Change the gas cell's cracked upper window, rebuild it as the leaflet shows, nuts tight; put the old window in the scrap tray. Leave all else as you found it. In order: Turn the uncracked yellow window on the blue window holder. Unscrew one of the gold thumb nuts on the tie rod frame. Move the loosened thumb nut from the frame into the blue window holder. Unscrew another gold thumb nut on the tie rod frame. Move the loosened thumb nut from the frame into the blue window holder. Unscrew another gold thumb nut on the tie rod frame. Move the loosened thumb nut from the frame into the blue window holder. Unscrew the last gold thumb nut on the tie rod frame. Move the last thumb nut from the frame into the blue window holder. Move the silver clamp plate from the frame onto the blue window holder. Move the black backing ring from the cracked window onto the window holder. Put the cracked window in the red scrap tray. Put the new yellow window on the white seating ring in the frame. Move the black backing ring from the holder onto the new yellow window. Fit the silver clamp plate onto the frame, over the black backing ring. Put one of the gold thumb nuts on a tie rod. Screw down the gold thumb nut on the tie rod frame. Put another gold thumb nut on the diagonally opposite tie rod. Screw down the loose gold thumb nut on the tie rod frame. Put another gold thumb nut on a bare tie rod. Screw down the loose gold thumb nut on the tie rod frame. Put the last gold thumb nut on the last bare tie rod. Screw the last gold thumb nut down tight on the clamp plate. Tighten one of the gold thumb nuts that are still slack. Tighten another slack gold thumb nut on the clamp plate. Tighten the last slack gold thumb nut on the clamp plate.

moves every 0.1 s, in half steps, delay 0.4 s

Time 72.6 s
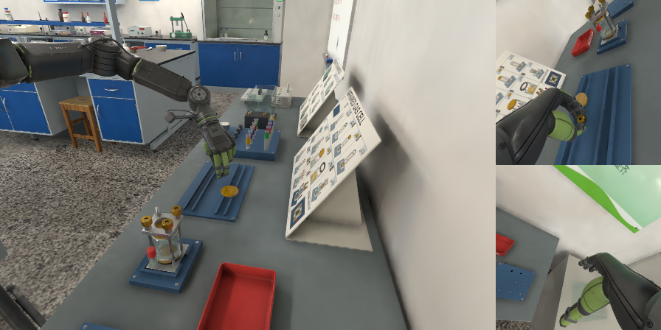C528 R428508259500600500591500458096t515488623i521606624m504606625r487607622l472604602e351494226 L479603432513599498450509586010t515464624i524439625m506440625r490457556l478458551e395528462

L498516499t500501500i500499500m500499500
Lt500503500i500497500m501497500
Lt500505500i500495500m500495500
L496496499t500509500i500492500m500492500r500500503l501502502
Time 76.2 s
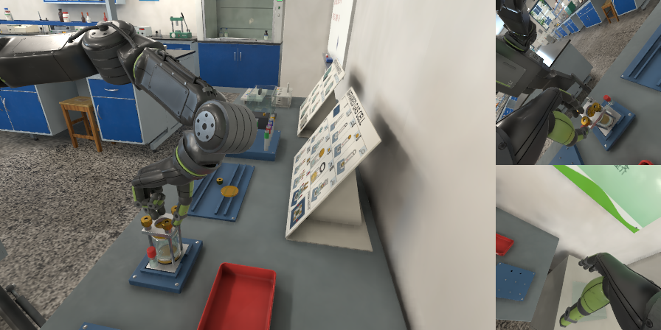C528 R428508259500600500591500458096t515488623i521606624m504606625r487607622l472604602e350493226 L466578349486599494588510454024t515473625i524434626m506434625r490460566l478461559e441516385

Lt501495498i500502499m500502499
Lt501489496i499503498m500504497r500500498l501499498
L497500500500496500500t502482493i498506497m499506496r500500497
L497498500500474500500t502482494m499507497l501499497
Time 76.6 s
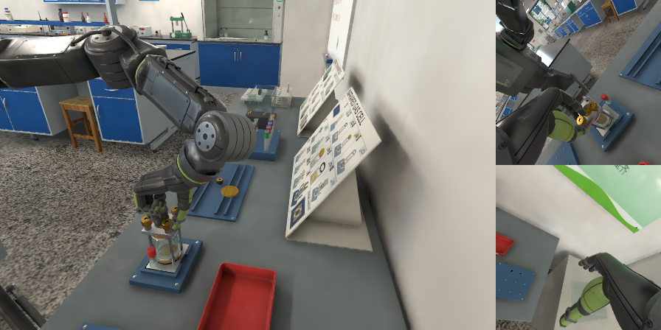C528 R428508259500600500591500458096t515488623i521606624m504606625r487607622l472604602e350493226 L466581349486599494588509454013t515468625i524440626m506439626r490460566l478461559e441517386

L497498503500448500500i499508497m499508497r500500497
L496498505501418498500m500508497r500500497l500500498e500498561
L493498505501394498500r500500497l500500498
L493498505500384500500r500500497l500500498e486510623
L495496503497382500500e473520635
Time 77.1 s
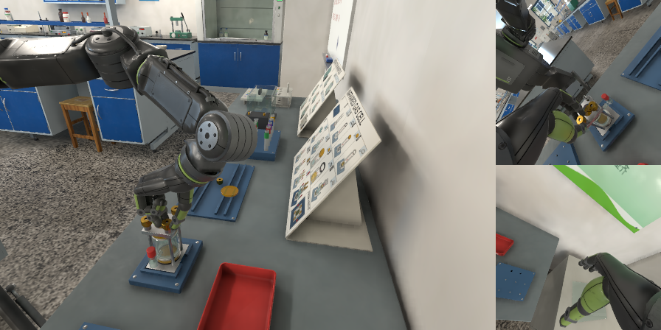C528 R428508259500600500591500458096t515488623i521606624m504606625r487607622l472604602e350493226 L466581349487599492594510466011t515465624i523440625m506440625r490460563l479460557e441518390

L495496503498382499500r500499497l500499498
L496496502500384500500
L494496500498396499500e453482589
L496498499500408497500r500499498l500499498
